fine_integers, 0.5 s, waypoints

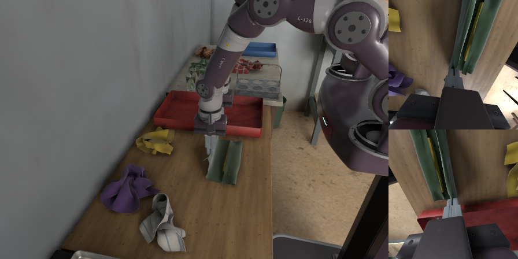R 459 -122 889, -4 0 -100, 100 4 -4, 2. L 454 45 883, -4 0 -100, -100 -4 4, 2. Base. Camera 319 734 1419, 22 -81 -55, -97 -26 -2
45872,-12198,88943,-21561,-22435,420,184,45444,4531,88257,22473,-21634,-448,191,0,0,0

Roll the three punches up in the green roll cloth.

39816,-12775,88943,-21974,-22856,-781,0,40355,4212,88257,22757,-21899,969,0,40,-24,0
